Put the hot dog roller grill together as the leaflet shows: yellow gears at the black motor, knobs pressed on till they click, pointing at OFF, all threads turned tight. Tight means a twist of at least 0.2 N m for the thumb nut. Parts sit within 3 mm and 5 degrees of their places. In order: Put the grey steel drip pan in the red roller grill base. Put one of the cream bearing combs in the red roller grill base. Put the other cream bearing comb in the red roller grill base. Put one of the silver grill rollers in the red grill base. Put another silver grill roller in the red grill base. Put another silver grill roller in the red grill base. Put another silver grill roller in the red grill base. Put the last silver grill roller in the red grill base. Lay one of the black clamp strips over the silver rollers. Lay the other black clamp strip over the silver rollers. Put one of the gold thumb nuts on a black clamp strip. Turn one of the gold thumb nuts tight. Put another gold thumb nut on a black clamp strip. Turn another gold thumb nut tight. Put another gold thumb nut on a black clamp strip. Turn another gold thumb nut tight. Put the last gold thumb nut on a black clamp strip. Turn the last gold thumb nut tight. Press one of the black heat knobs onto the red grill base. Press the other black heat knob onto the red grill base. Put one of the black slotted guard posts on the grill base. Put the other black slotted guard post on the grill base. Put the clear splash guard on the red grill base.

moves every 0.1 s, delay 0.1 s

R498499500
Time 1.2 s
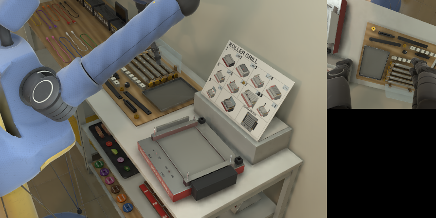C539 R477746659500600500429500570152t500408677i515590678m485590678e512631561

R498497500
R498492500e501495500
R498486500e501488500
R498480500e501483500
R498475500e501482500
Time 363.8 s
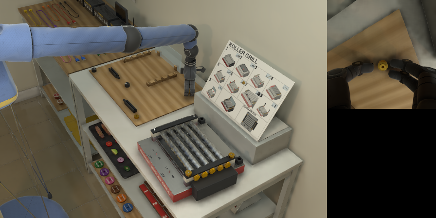C539 R534818679499600500501500400035t500471658i515529660m485528660e457696609

Rt500499500i500500501e490509514
Ri500500501
hold
Rm500501501
Rm500502501
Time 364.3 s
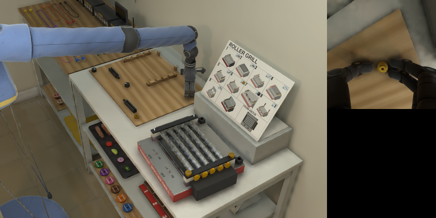C539 R534819679500600500501500400036t500470658i515528659m485528660e456697610

Ri500501501
hold
Rt500504500i500497501m500497501
Rt500505501i500496501m500496501
hold
Rt500503500i500495500m500495500
Rt500502500i500495500m500495500
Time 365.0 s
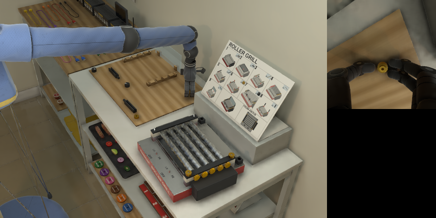C539 R534818679500600500501500400028t500474659i515525660m485525660e456697610

Rt500502500m500495500
Rt500503500i500496500m500496500
Rt500503500i500496500m500496500
Rt500504500i500496500m500496500
Ri500496501m500496501
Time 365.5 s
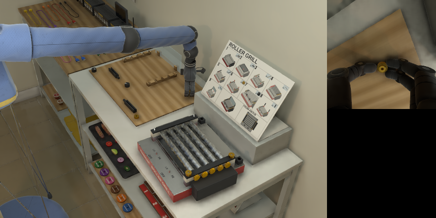C539 R534819679500600500501500400019t500478658i515519659m485519659e456697610

Rt500499501i500496501m500501501
Rt500500499i500501500m500499500
Rt500503498i500499499m500498499
Rt500506497i500498498m500496498
Ri500497499
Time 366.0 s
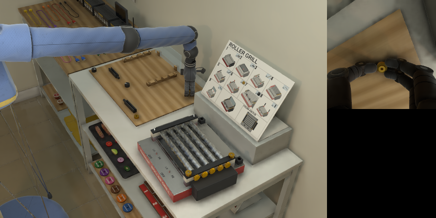C539 R534819679500600500501500400016t500479658i515517659m485517659e456697610

R495496498t500506498i500496499m500495498
R495492498
R496488497
R496484497m500494498
R495479498
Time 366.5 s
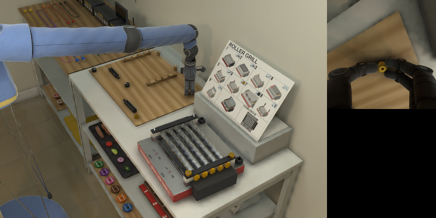C539 R534815678500600500501500400014t500480657i515517660m485517660e459694605

R496477498
R497484499t500503499m500495497
Rt500502500i500497499m500496498
hold
Rt500503499
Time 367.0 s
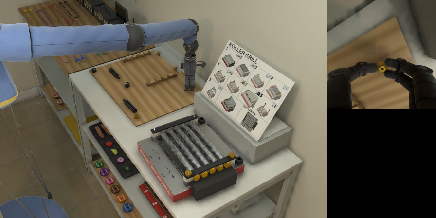C539 R534809679500600500501500400015t500480658i515516660m485517660e462690603

hold
hold
R496498497
hold
R496498498
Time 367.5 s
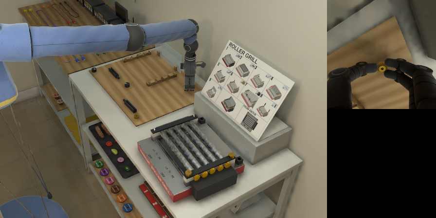C539 R534809678500600500501500400015t500480658i515516660m485517660e462690602

R496498499
hold
hold
R493489500503510502500
R489481501506522505500
R488482500508529507500
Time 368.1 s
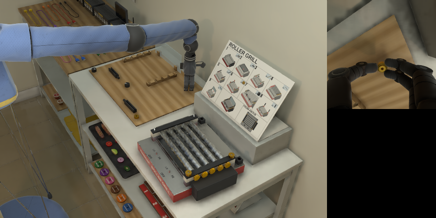C539 R532807678499600503491503400015t500480658i515516660m485517660e466689594

R485488502508533509500i500496498m500495497
R485492503508534510500t500504498
R485494504508534512500t500505498m500494497
R485496503507534514500
R485496503506534515500
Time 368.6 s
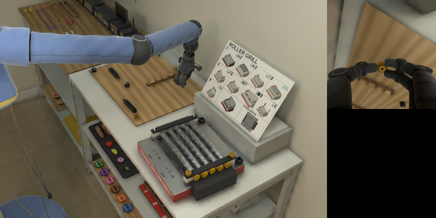C539 R525802680489597521434508425014t500480658i515516660m485517660e470696576

R485497502506533516500
R485497503506533517500
R485498503504532518500
R485499503504531520500
R485499503503530521500
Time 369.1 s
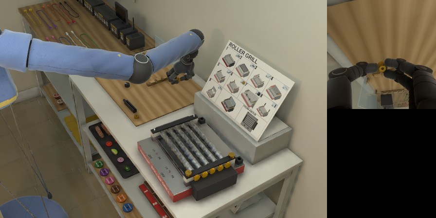C539 R518801683479590539403487478013t500480658i515516660m485516660e470709563

R485500503503530522500
R485500503502529523500
R485501502501528524500
R486500503501527525500
R486501503501526526500
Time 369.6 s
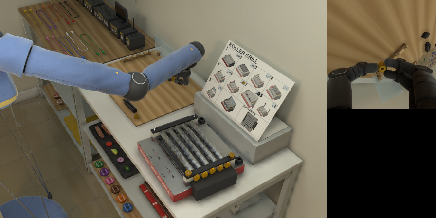C539 R510801685470578556420448529013t500480658i515516660m485516660e465723554

R485500504500524527500
R484501504499523528500
R485502504499522528500
R485502503498521529500
R485501503498520530500
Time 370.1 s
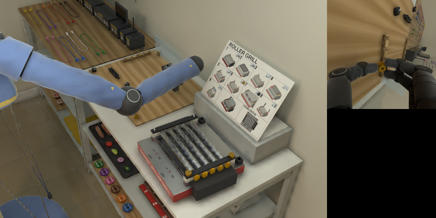C539 R503802687462561569475421556013t500480658i515516660m485516660e458738550

R485501504498519531500e487520502
R484502504497518532500t500503499i500495497e492514499
R485502504497516533500
R485502503496515533500
R484502504496514534500e490515506
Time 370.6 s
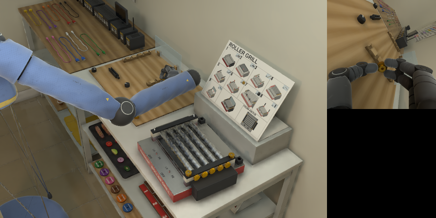C539 R495803690457542580542431559013t500480658i515516660m485516660e450749549

R484503504496512534500e491511507
R485503504496510534500e492509510
R485502504496509534500e492509511
R486502504496507532500e493507509
R488502503496505526500e496504508
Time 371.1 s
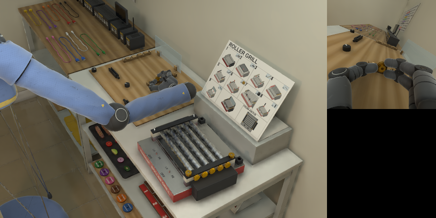C539 R489805692454524586582473551013t500480658i515516659m485516660e446754550

R492500502497503518500e498502509
R495499501499501509500e499498508
hold
R498498500501500500500
hold
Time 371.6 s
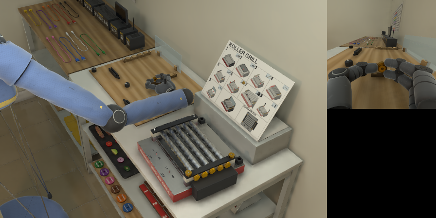C539 R485805693453514587588500547013t500480658i515516659m485516660e443757552

hold
hold
hold
R499498502
hold
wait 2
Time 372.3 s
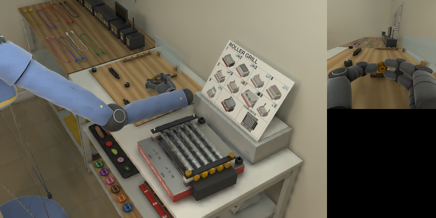C539 R486805693453513587588500547013t500480658i515516659m485516660e444757552

hold
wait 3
R498507503
R498515505
R497514504499500500500
R498509502
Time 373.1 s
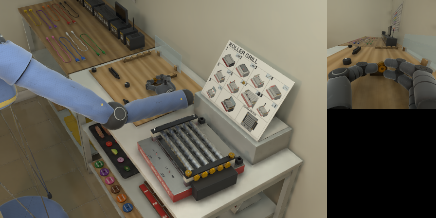C539 R486809694453513587588500548013t500480658i515516659m485516660e444756556

R498505500
R498503500
R498501500
hold
hold
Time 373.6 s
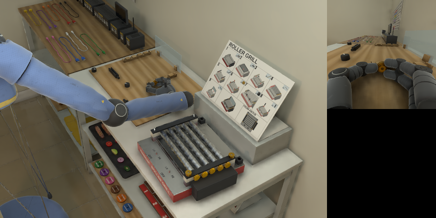C539 R486813695453514587588500547013t500480658i515516659m485516660e444755559

hold
R497499500
R497500499
hold
R498499500
hold
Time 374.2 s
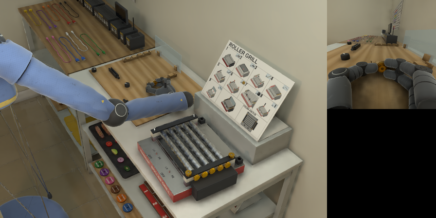C539 R486814695453514587588500547013t500480658i515516659m485516660e444755559

hold
hold
hold
R498500500
hold
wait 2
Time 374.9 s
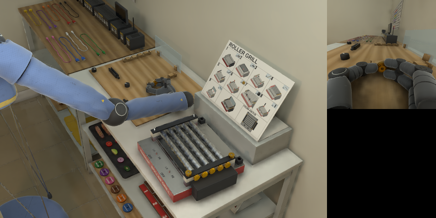C539 R486814695453514587588500547013t500480658i515516659m485516660e444755559

R497498500
R496497501
R495497503
R495498505
R494498506
R494498505
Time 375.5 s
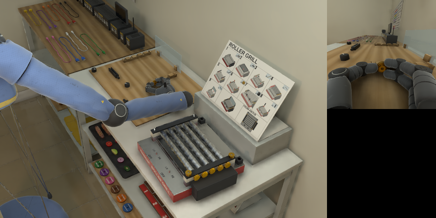C539 R485814696453514587588500547013t500480658i515516659m485516660e444755559

R495499503m500495496
R497499502
hold
R497499501
hold
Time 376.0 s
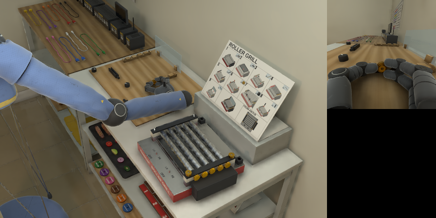C539 R484814697453514587588500547013t500480658i515516659m485516659e443756560

hold
Rt500502500i500498499m500497499
Rt500500501i500499500m500500501
Rt500498500i500502500m500502500
Rt500497500i500503500m500503500
Rt500496500i500504500m500505500
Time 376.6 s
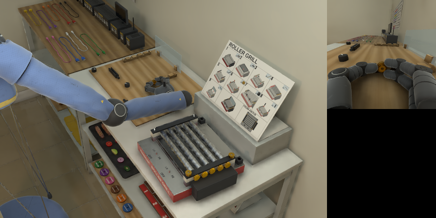C539 R484814697453514587588500547015t500479658i515517660m485517659e443756560

Rt500491502i500510500m500510500
Rt500485502i500513500m500516500
Rt500485503m500517501
Rt500486503m500514501
Rt500487503m500509501
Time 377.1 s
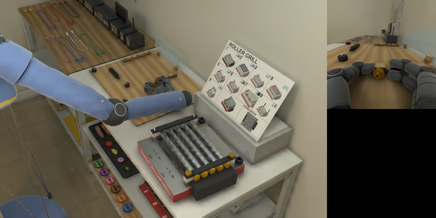C539 R485814698453514587588500547038t500471657i515530660m485532659e444755560

Rt500487504
Rt500488503m500502501
Rm500495500
Rm500493500
hold
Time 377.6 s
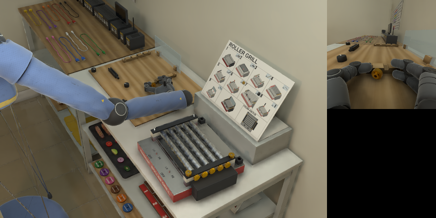C539 R485813698453514587588500547046t500465658i515531660m485536660e444755560

hold
Rm500498500
Rt500493503
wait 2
R496500499t500494503
R498498498
R498495498
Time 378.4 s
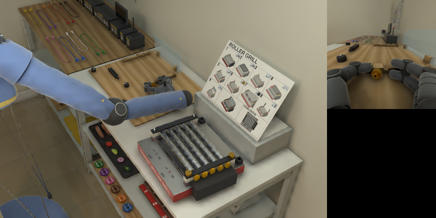C539 R485813698453514587588501547044t500465659i515531660m485531660e444755560

R498492499t500497501
R498487500t500504499
R497484501t500507498
R491490504
R486496507t500504499
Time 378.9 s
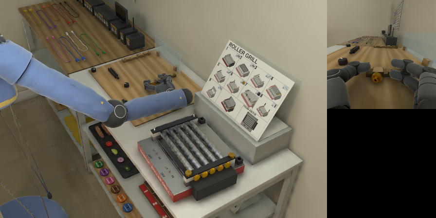C539 R485808698453514587588500547044t500465660i515531660m485531660e443757557

R484499505
R485499501
R486499496
R487499493
R491499492
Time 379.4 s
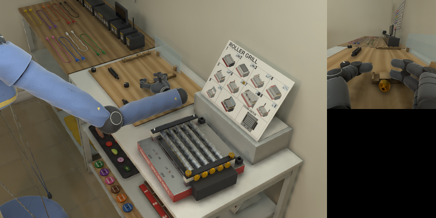C539 R477808698453514587588500547041t500467659i515531660m485531660e438763552

R494498493
R497498494
R498499495
R499499495
R499499494
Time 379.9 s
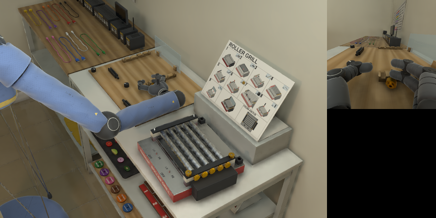C539 R476808695453514587588500547041t500467659i515531660m485531660e437764548

R499498494
R499498495
R499498495
R499498495
R500498494
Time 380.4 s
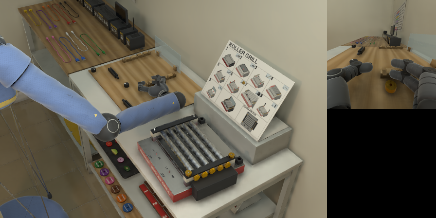C539 R476809692453514587588500547041t500467659i515531660m485531660e437765546

R500498494
R499496495
R498494497
R498490498
R498488499
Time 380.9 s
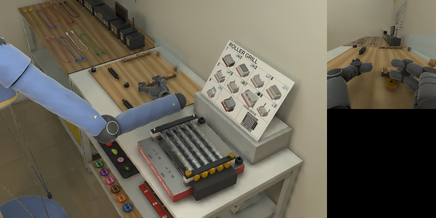C539 R477807689453514587588500547041t500467659i515531660m485531660e437765543

R498491500
hold
hold
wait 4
Rt500498502i500502503m500502502
Rt500487511i500515513m500515512
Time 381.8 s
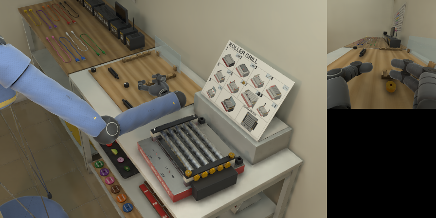C539 R477805689453514587588500547042t500467659i515532660m485531661e437765542

Rt500464519i500536519m500536519
Rt500452516i500545516m500545516
Rt500457506i500538506m500539506
Rt500475499m500521500
Rt500488497i500513498m500513498
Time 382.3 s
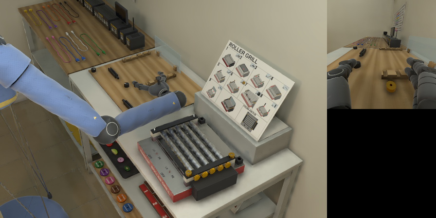C539 R477805689453514587588500547148t500412678i515583679m485583679e437765542

hold
hold
R499481500501499490500t500509500i500490500m500490500
R500465500501497480500t500513500i500487500m500488500
R502465500501494471500t500513500i500489500m500489500
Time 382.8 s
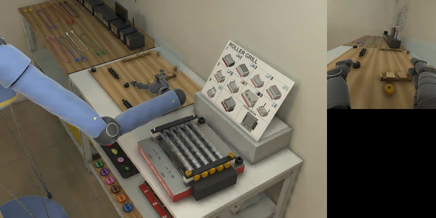C539 R477798689454520586586487549142t500416677i515581679m485581679e438763538

R501477500502491465500t500509500i500489500m500489500
R502486500502489463500t500507500i500489500m500489500
R502490501501487464500t500506500i500489500m500489500
R501493501501485464500t500506500i500489500m500489500
R501495500500483465500t500507500i500489500m500489500
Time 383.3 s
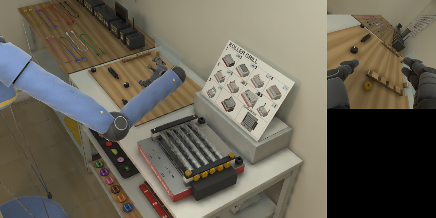C539 R479791689458546578547438562114t500429677i515565678m485565678e450749534

R501497500499482466500t500507500i500489500m500489500
R501498501499480467500t500508500i500489500m500489500
R500499501499478468500t500509500i500488500m500489500
R501500501498476469500t500509500i500488500m500488500
R501501501497475470500t500509500i500488500m500488500
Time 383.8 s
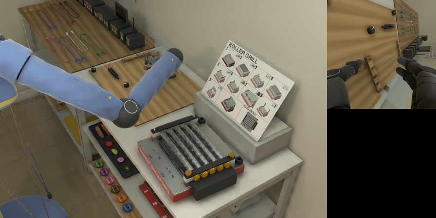C539 R480792689466570563477429567085t500441677i515548678m485549678e461734538

R500502502496474472500t500509500i500488500m500488500
R500503501495472473500t500509500i500488500m500488500
R500503501494471474500t500511500i500488500m500488500
R501503502494470476500t500512500i500489500m500489500
R500504502493469478500t500512500i500494500m500494500
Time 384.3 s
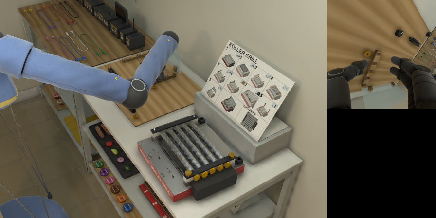C539 R482796689478588542418460541052t500456677i515531678m485531678e468719551

R500505501492468480500t500512500i500496500m500496500
R500506502491467481500t500512500
R501506502490466483500t500505499i500494499m500494499
R499506502489466485500t500503500i500499500m500499500e500473544
R499506502489466487500t500505499i500497499m500497499e501463545
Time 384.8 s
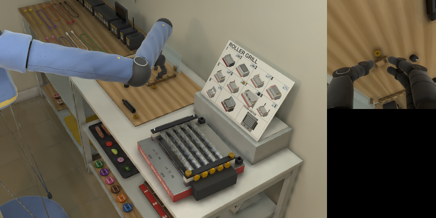C539 R484800689490598517401493484033t500469676i515525678m485525678e470705570

R499506502489468489500t500503500i500502500m500502500e500456545
R500504502491475492500e498461540
R500503501493483495500e496472531
R499501500496491497500
hold
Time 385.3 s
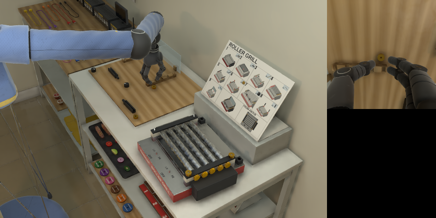C539 R485803689500600500415500447032t500472676i515526678m485526678e469688586

R498498499
hold
hold
hold
hold
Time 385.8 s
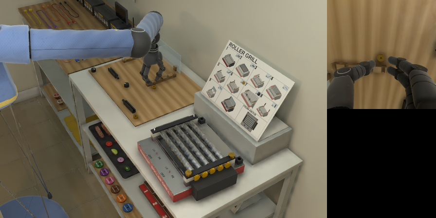C539 R484803689500600500415500447032t500472676i515526678m485526678e469688586

hold
hold
R500509500e498499507
R502518500e497498511
R502518500e496503510
R501514499e497507507
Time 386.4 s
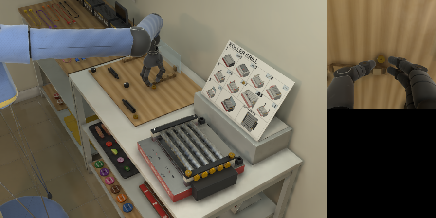C539 R486808689500600500415500447032t500472676i515526678m485526678e468687588

R499514499
R499511499500500499500
R498505500
hold
hold
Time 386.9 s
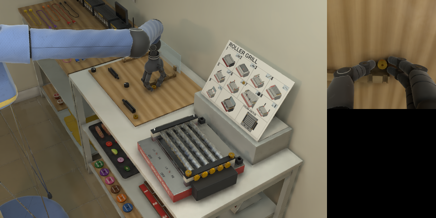C539 R486814688500600500415500447032t500472676i515526678m485526678e468690589

hold
hold
Rt500508500i500492500m500492500
Rt500504499i500497499m500497499
Rt500514496i500490497m500490497
Rt500522491i500483494m500483494
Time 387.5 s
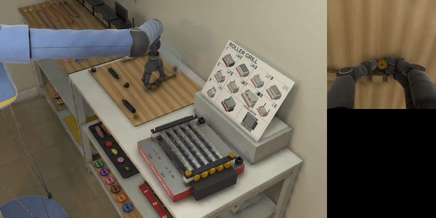C539 R486814688501600500415500447020t500478675i515521677m485521677e468690589

R499490500t500523491i500482494m500482494
R499474499t500519492
R502460493500496500500i500482494
R507455483500489500500t500518492i500480493e510459485
R513459470500483500500e512445479
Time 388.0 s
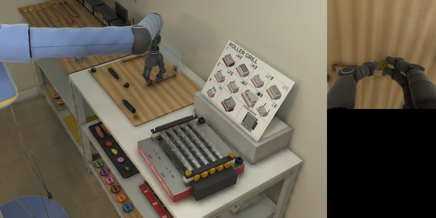C539 R487801685501600500420501440012t500483674i515519677m485516676e471679584

R518465460500478500500t500519492e512452471
R522472453499474501500e511468464
R525476449499471501500e509476460
R525481445499469501500e508479455
R526480445500468500500e506478455
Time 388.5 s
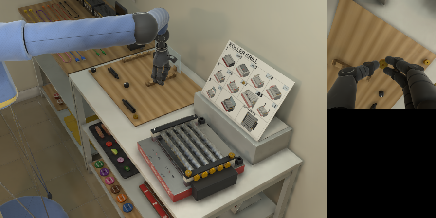C539 R500786660500600500458500409012t500483675i515519677m485516676e477659562

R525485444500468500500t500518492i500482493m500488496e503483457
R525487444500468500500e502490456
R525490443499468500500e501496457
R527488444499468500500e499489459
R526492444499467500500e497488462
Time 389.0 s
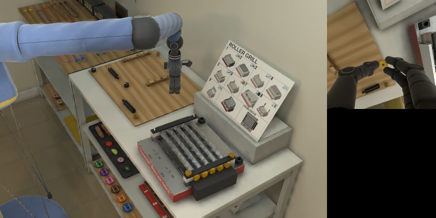C539 R515780629500600500517500402012t500483675i515519677m485516676e478651536

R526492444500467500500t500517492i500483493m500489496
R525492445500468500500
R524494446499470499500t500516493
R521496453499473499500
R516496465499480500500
